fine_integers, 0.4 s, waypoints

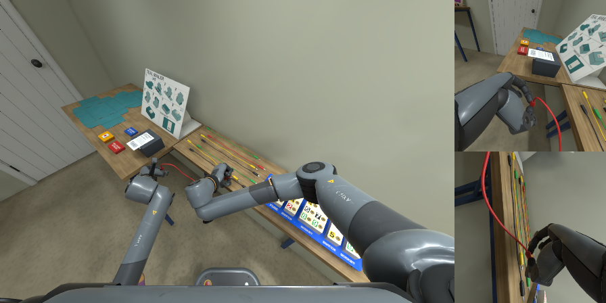R 500 -12 38, 19 -63 -75, 97 3 22, 0, tips 15 35 108, 25 55 109, 6 44 63, -13 42 57. L 519 287 66, 62 -35 -70, -35 -92 16, 0, tips 17 -34 108, 25 -55 110, 6 -45 63, -14 -44 56. Base. Head 0 48. Camera 129 1 625, 67 0 -74, 0 -100 0
49972,-1234,3849,17897,16933,-4222,0,1518,3486,10756,2468,5526,10901,560,4431,6305,-1348,4200,5671,51898,28698,6557,26369,-3949,10393,0,1712,-3410,10832,2460,-5463,10981,560,-4500,6268,-1364,-4362,5603,0,0,0,-14,8361

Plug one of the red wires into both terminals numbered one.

49861,-5744,6117,21558,16593,-1314,0,2142,5483,9667,2368,3725,9612,560,4531,6305,-1348,4300,5571,52189,20662,8087,25806,-5195,10061,39,2112,-4710,10232,2360,-4063,9881,560,-4497,6277,-1364,-4262,5603,6,0,-6,-17,8363
